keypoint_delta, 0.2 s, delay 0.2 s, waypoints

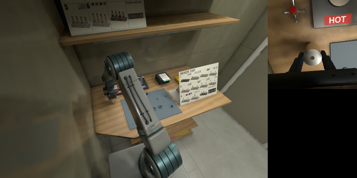R -184 703 577, 0 100 0, 96 0 29, 45. Base. Head -17 46. Camera 772, 0 72 70, 100 0 0

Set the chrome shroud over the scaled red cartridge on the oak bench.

R497531482509499502490499496 B500500500
